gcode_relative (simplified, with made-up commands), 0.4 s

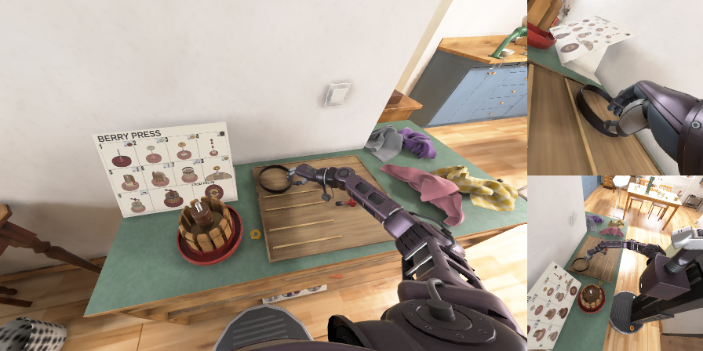R 565 -219 848, 34 38 -86, 58 63 51, 16, tips 13 25 105, 20 54 106, 5 54 105, -9 33 55, -18 33 50. Base. Camera 129 -18 1385, 67 -13 -74, -19 -98 0

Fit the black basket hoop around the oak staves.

G91 G1 X-0.3 Y0.6 Z-15.6 A0.0 B0.0 C0.0 S16.6
